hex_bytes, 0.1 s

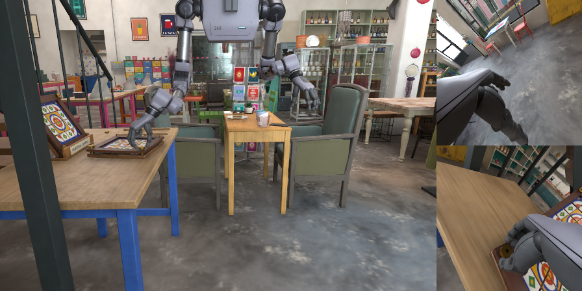R -336 321 1167, 0 100 1, -89 0 -45, 34, tips 15 23 124, 23 71 125, 5 71 125, -11 40 66, -27 38 59. L 389 179 1308, 0 100 0, -52 0 85, 96, tips 15 12 123, 26 -105 124, 5 -106 125, -16 -106 122, -40 -102 103. Base. Camera 1162, 0 27 96, 100 1 0

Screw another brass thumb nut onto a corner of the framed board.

8008008008197F5576A65800800800800800800800800800800800800800800800800800800800800800000800800800800800800800800800800800800800800800800800800
